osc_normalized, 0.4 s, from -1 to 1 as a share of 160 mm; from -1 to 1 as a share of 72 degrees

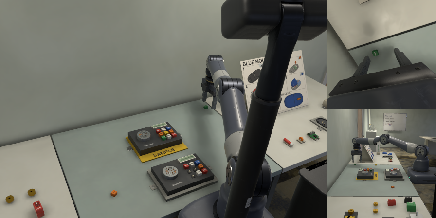R 674 -312 44, -1 0 -100, -100 1 1, 72. Base. Camera -403 567 869, 73 -42 -54, -47 -88 5

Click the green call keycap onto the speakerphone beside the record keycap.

[-0.001, 0.004, -0.040, 0.000, 0.000, 0.000, -0.32, 0.000, 0.000, 0.000]
